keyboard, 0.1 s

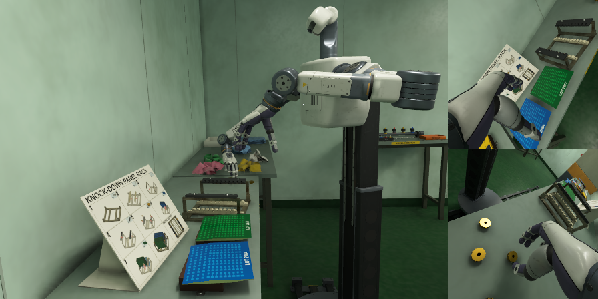R 31 464 1875, 0 100 0, 25 0 -97, 42, tips 15 19 124, 23 75 125, 6 76 125, -10 40 66, -22 39 60. L 97 161 995, 0 100 0, 81 0 -59, 96, tips 15 12 123, 21 -106 124, 4 -106 125, -13 -107 122, -28 -104 102. Base. Camera 1336, -1 16 99, 100 5 0

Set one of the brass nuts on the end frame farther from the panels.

R> f2
